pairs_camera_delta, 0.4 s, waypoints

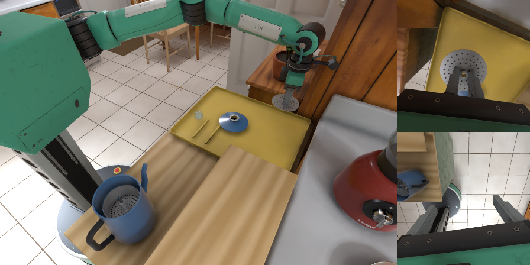R -315 197 173, 2 67 74, -40 68 -61, 110. L 306 -115 727, 3 68 73, -40 68 -62, 17. Base. Camera 1459, -2 -67 -74

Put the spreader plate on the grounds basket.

R: position x=+0 y=+0 z=+0 | L: position x=-56 y=-10 z=-71 rotation rx=+0.0 ry=+0.0 rz=+0.1 grip=-16 | base forward=+0 left=+0 turn_left=+0.0
